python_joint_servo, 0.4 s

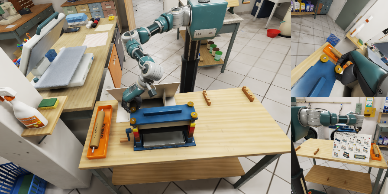R joints 80 55 -80 80 46 -100 101, 606 -430 1077, 1 -3 -100, 16 -99 3, 20, tips 12 29 124, 24 64 125, 6 65 125, -10 43 56, -22 41 51. Torso joints 798. Base. Camera 1078 -307 1630, -70 -8 -71, -2 99 -10
arm.servo_j([1.402, 0.959, -1.392, 1.391, 0.801, -1.745, 1.765])
arm.gripper.move(0.020)
arm.move_thumb(0.012, 0.029, 0.124)
arm.move_index(0.024, 0.064, 0.125)
arm.move_middle(0.006, 0.065, 0.125)
arm.move_ring(-0.010, 0.043, 0.056)
arm.move_little(-0.022, 0.041, 0.051)
torso.move(0.798)
base.move(0.000, 0.000, 0.000)

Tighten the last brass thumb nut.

arm.servo_j([1.404, 0.955, -1.392, 1.386, 0.801, -1.750, 1.768])
arm.gripper.move(0.026)
arm.move_thumb(0.012, 0.027, 0.124)
arm.move_index(0.024, 0.067, 0.125)
arm.move_middle(0.006, 0.068, 0.125)
arm.move_little(-0.021, 0.041, 0.051)
